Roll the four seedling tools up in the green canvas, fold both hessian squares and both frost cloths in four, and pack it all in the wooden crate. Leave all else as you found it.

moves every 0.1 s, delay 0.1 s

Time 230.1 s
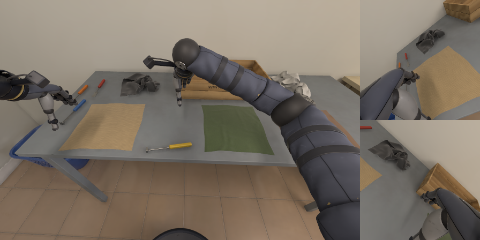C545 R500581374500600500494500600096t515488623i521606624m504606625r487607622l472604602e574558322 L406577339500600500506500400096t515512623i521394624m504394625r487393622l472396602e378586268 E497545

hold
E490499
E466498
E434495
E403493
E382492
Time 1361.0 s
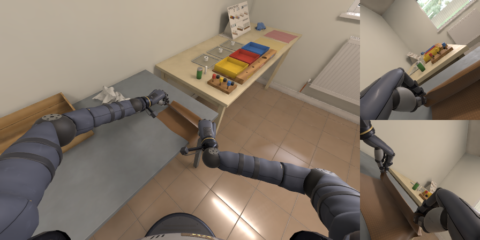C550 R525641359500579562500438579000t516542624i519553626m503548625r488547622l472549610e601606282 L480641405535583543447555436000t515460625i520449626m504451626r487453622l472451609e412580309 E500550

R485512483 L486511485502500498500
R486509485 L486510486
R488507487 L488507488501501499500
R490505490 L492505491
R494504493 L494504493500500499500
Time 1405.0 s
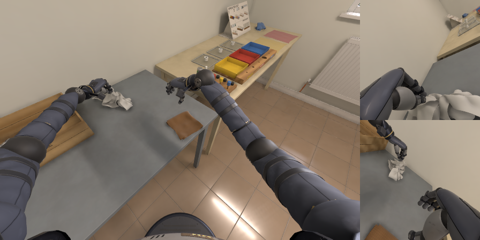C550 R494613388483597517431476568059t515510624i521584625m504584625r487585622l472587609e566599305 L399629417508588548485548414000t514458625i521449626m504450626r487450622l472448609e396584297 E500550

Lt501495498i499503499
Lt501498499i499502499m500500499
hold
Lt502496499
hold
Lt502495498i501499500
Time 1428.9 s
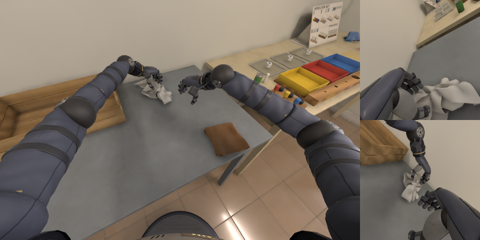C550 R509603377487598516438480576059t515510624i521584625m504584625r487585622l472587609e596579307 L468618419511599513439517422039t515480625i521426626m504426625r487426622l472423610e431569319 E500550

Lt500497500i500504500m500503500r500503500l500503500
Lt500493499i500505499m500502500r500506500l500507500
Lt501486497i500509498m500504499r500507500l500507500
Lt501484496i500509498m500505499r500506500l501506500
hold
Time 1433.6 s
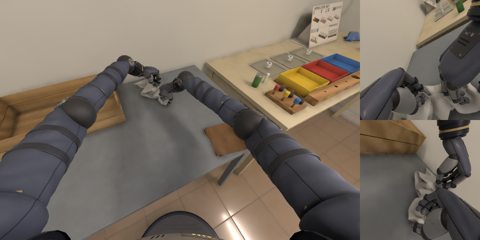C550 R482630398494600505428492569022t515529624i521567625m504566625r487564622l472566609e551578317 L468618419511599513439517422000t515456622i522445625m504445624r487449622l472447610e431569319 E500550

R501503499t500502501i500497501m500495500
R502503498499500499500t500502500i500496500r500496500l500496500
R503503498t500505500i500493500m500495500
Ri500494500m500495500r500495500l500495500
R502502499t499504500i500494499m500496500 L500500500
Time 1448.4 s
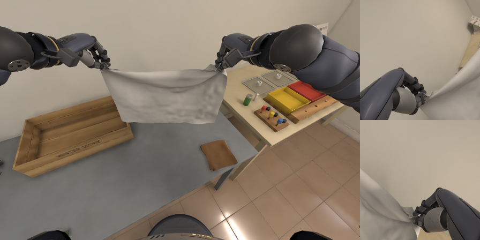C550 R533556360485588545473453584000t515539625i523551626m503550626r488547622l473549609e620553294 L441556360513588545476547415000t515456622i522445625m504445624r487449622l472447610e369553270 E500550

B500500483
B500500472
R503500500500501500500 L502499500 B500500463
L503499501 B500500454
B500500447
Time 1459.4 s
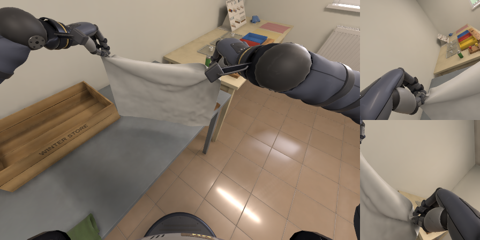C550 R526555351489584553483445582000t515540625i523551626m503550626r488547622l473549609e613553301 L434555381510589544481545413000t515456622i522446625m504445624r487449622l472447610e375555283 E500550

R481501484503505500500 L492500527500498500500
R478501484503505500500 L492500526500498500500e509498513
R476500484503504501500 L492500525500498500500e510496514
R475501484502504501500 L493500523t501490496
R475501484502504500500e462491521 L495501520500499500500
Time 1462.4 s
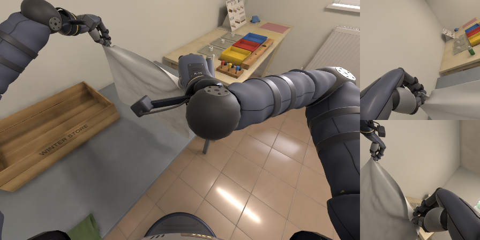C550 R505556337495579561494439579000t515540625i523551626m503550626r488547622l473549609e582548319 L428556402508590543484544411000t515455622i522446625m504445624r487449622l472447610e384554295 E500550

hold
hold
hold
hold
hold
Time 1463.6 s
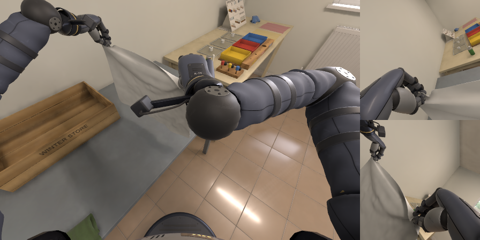C550 R505556337495579561494439579000t515540625i523551626m503550626r488547622l473549609e582548319 L428556402508590543484544411000t515455622i522446625m504445624r487449622l472447610e384554295 E500550

hold
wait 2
R500500499 L499501500
R498504497e500495501 L497505498
R497509495e497490500 L495509497500499500500
R497513494e496492500 L494513497500498500500
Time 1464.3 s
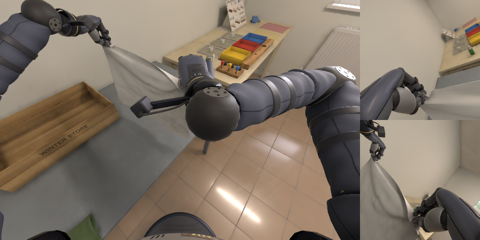C550 R504557336495579561494439579000t515540625i523551626m503550626r488547622l473549609e581545319 L427557401507590543484544411000t515455622i522446625m504445624r487449622l472447610e383555293 E500550

R498516495e498499501 L495516498500497500500
R502516500e502503499 L500516501
R505516504 L504515505
R508515507 L507515509
R510514510 L509514511
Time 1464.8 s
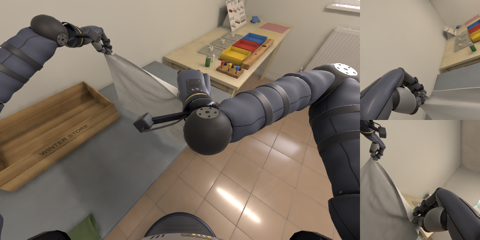C550 R504566336495579561494438578000t515540625i523551626m503550626r488547622l473549609e584547318 L427566402506590543487544411000t516455622i522446625m504445624r487449622l472447610e383558294 E500550

R512513512 L511513513
R513512514 L512513514
R514513515 L512513515
R515514515 L513513516
R515515515e521506489 L513514516
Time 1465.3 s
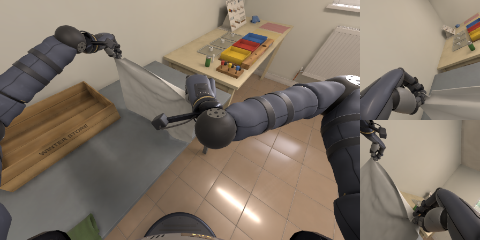C550 R510573343495579561494439579000t515540625i523551626m503550626r488547622l473549609e592551315 L433573409506590543487543411000t516455622i522445625m504445624r487449622l472447610e388561298 E500550

R515516516e519504489 L513516515
R514517516 L513518515
R514518515 L513519516
R514518514 L512518515e515502510
R513518513 L511516512e513502508
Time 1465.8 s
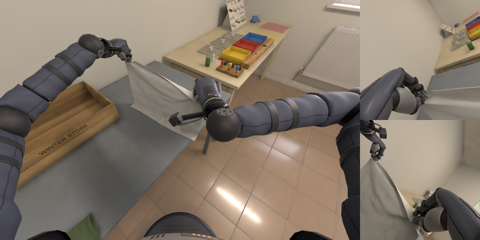C550 R518582352495579561494439579000t515540625i523551626m503550626r488547622l473549609e604555308 L441583418506590543487543411000t516455622i522445625m504445624r487449622l472447610e399564306 E500550

R510514510 L508512510
R507510506 L505510507
R504505504 L502505504
hold
hold
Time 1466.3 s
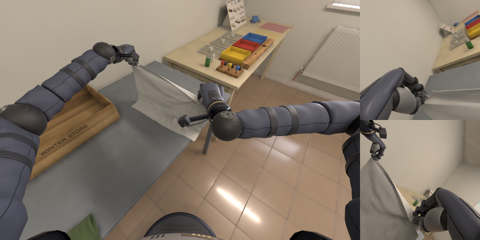C550 R522588357495579561494438579000t515540625i523551626m503550626r488547622l473549609e607558306 L445588422506590543487544411000t516455622i522445625m504445624r487449622l472447610e403566308 E500550

hold
hold
hold
hold
hold
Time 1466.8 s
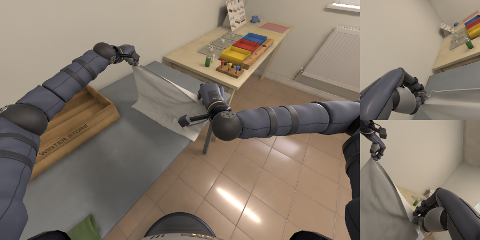C550 R522589357495579561494438579000t515540625i523551626m503550626r488547622l473549609e607558306 L445589423506590543487544411000t516455622i522445625m504445624r487449622l472447610e403566308 E500550

hold
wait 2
R498492496 L498492497
R495485492 L496484495500501500500
R492479488 L494477492500502500500
R490475485e488485509 L493474490500502500500
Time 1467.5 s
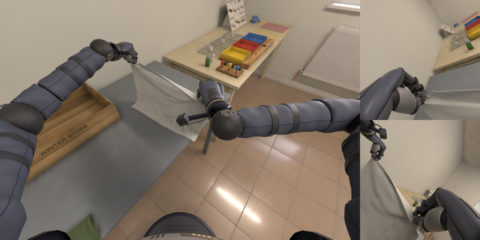C550 R520583354495579561494438579000t515540625i523551626m503550626r488547622l473549609e605556307 L443583421507590543486544411000t516455622i522445625m504445624r487449622l472447610e401564307 E500550

R489476484 L492476489e488490493
R488478483 L493478489500501500500
R488481481 L493479488
R487484480 L493483486500501500500
R486485480 L493484486
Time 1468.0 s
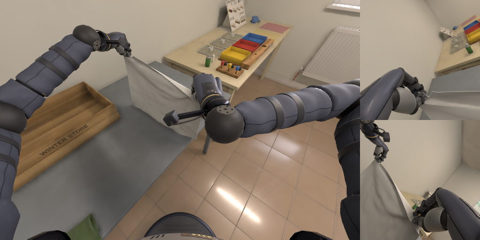C550 R513572344495579561494438579000t515540625i523551626m503550626r488547622l473549609e596549313 L440572414508590543484544412000t516455622i522445625m504445624r487449622l472447610e394560304 E500550

R486488479 L492487486
R486492479 L492491485
R487496479501500500500e474492510 L492495485
R486500480503500500500e472466508 L491499485
R487504483504500500500e468442502 L491502486
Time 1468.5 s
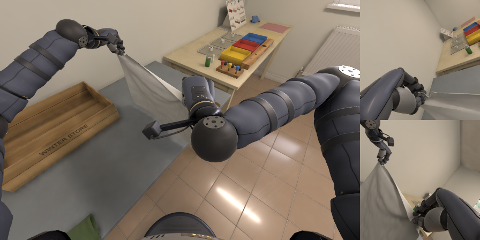C550 R505568333494577563494437577000t515540625i523551626m503550626r488547622l473549609e581541318 L436568407508590543484544412000t516455622i522445625m504445624r487449622l472447610e388559298 E500550

R493507490503500500500e476457498 L494506491
R500510497e492487499 L498510497
R505511503 L504512504
R508511508 L508511508
R510510510498500500500 L510510510
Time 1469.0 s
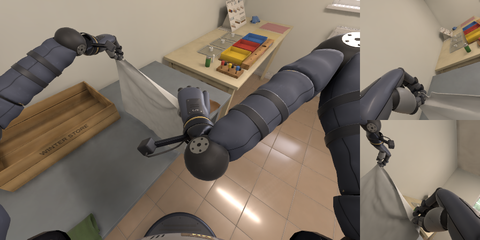C550 R504573331494576565494434575000t515540625i523551626m503550626r488547622l473549609e576531318 L435573406508590543484544412000t516455622i522445625m504445624r487449622l472447610e387561296 E500550

R511510511 L510510512
R511511513498500499500 L511511513
R512514514e519504495 L511514514
R513516515499500500500e518505494 L512516515
R514517515499500500500e518508493 L513517515
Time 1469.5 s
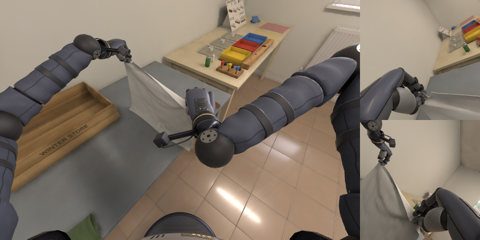C550 R511580339495577563493437577000t515540625i523551626m503550626r488547622l473549609e587535315 L442581414508590543484543411000t516455622i522445625m504445624r487449622l472447610e395564303 E500550

R513517514498500500500e517509493 L512517514
R512516513e516508494 L511516513
R510513511e513508495 L509513510
R508510508e509506496 L506510508
R504506504e505503498 L503505504
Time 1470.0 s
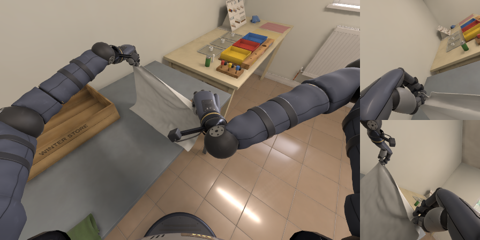C550 R516588346495579562493438578000t515540625i523551626m503550626r488547622l473549609e595538313 L447588420508590543484544411000t516455622i522445625m504445624r487449622l472447610e402567308 E500550

hold
hold
hold
L500500500
hold
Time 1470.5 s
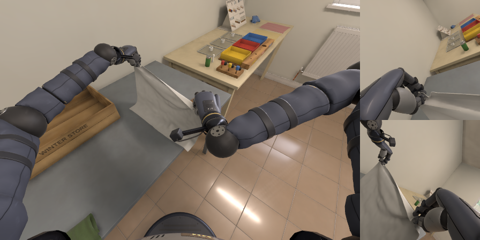C550 R517589346495579562493438578000t515540625i523551626m503550626r488547622l473549609e595538313 L448589420508590543484544412000t516455622i522445625m504445624r487449622l472447610e402567308 E500550

hold
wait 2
R506504506 L505504506
R511509512 L510509513
R516514517 L515514518
R519518521e516506491 L517518520e527500514
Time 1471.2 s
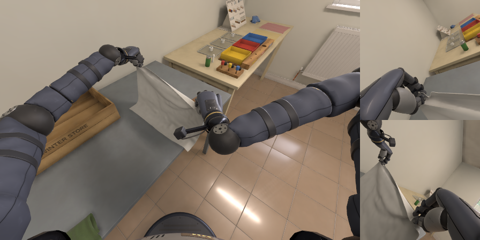C550 R521592351495579562493438578000t515540625i523551626m503550626r488547622l473549609e600540310 L452592425508590543484544411000t516455622i522445625m504445624r487449622l472447610e409568311 E500550

R518520520e515506492 L515520519
R515521517e511509494 L512520516
R512522514e508511496 L509521512
R511522511e503510498 L507521510
R508522507e500511500 L505522506
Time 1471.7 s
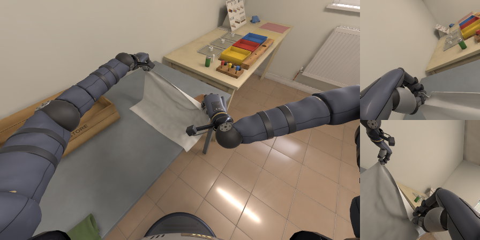C550 R528604360495579562493438578000t515540625i523551626m503550626r488547622l473549609e605545308 L458604433508590543484544411000t516455622i522445625m504445624r487449622l472447610e422570316 E500550

R504523504e500515501 L502522503
R502524502e501522500 L499523500e505505500
R501524501e502525498 L498524498e504510498
R501524499 L495523497
R499523497 L494523495500499500500
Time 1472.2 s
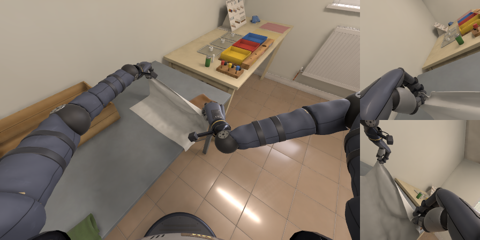C550 R530617362495579562493438578000t515540625i523551626m503550626r488547622l473549609e605556308 L458617433508590543484544411000t516455622i522445625m504445624r487449622l472447610e426575316 E500550

R495522493 L491521491501498500500
R491521488 L488521486501498500500
R489520485e487515506 L485520483501497500500
R487518483 L484517481501497500500
R488517484 L484515482501497500500
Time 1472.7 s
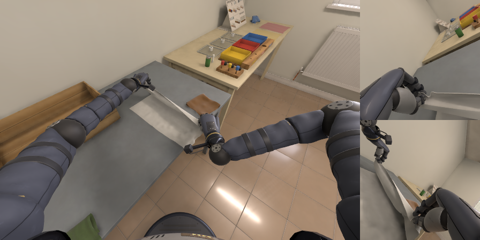C550 R525628355495579562493438578000t515540625i523551626m503550626r488547622l473549609e599565310 L452629425506589545488545412000t516455622i522445625m504445624r487449622l472447610e417585308 E500550

R489515486 L485514483
R489513486 L486513483501498500500
R489512486 L486513484501498500500
R489511486 L485512484500498500500
R488511486499500500500e493521496 L485510484500498500500
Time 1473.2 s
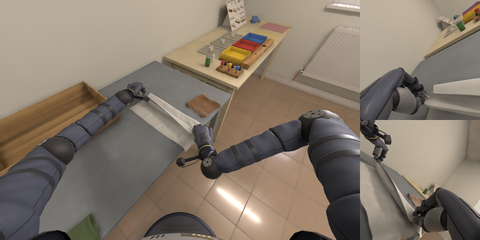C550 R518636348495578562493438578000t515540625i523551626m503550626r488547622l473549609e592575311 L444636416504589546491546412000t516455622i522445625m504445624r487449622l472447610e409593299 E500550

R490509487e494520495 L486508485
R491507488 L488507486501499500500
R493504491 L491504489501499500500
R495503493 L493503493500499500500
R497501496 L496501497
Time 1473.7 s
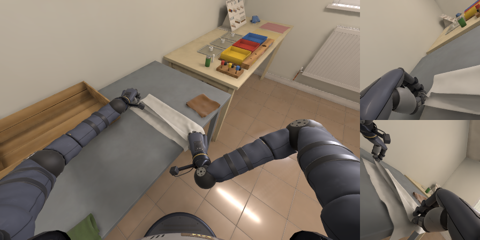C550 R514639342495579561493439579000t515540625i523551626m503550626r488547622l473549609e589582310 L438639410504588547493547412000t516455622i522445625m504445624r487449622l472447610e403597293 E500550

hold
hold
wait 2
R498503497 L499502500
R496506494 L499505500
R495507492 L499506499498500500500
